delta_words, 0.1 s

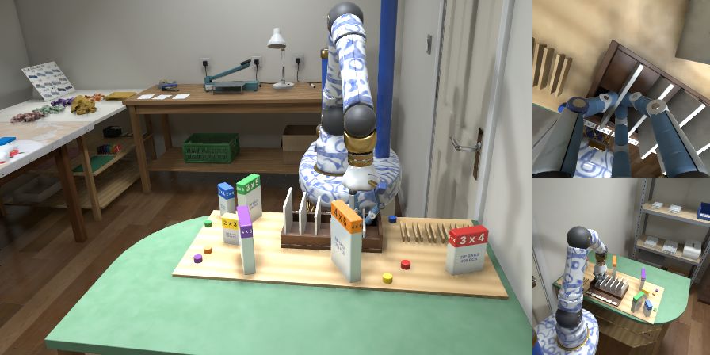R 210 532 989, 4 100 -4, -98 4 20, 2, tips 0 -14 146, 6 3 146, -6 3 145. Base. Camera 596, -2 38 92, 100 5 0

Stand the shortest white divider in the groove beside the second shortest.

R right 0 open 3t500499500i501501500m499501500 B500500500
